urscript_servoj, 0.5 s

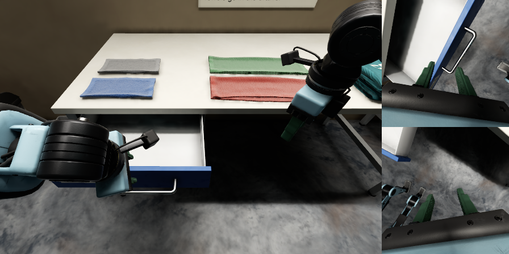R joints 133 50 -90 109 96 -94 17, 509 -238 918, 7 0 -100, 67 -74 4, 51. L joints 116 43 -87 135 60 -93 15, 450 146 839, 43 0 -90, -88 -24 -41, 47. Torso joints 316. Base. Head 0 46. Camera 223 0 1217, 70 0 -72, 0 -100 0
servoj([2.3258, 0.8658, -1.5632, 1.8948, 1.6683, -1.6322, 0.2961]) # right
rq_move(137) # right
servoj([2.0259, 0.7441, -1.5227, 2.3548, 1.0427, -1.6167, 0.2617]) # left
rq_move(147) # left
set_torso([0.316])
set_base([0.000, 0.000, 0.0000])
set_head([0.0000, 0.8013])

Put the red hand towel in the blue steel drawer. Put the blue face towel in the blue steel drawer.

servoj([2.3120, 0.8669, -1.5639, 1.8046, 1.6719, -1.6433, 0.4152]) # right
servoj([2.0643, 0.8062, -1.3873, 2.2023, 1.3007, -1.6464, 0.3364]) # left
rq_move(137) # left
